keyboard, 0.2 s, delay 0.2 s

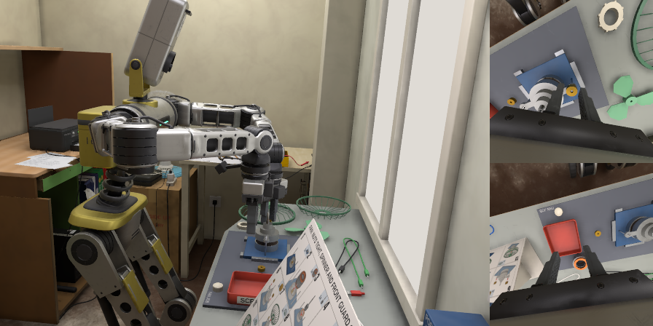R 36 402 976, 0 100 0, 10 0 99, 45. L 95 492 1248, 0 100 0, 69 0 73, 29. Base. Camera 579, 1 25 97, 100 -4 0

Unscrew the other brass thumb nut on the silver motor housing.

-
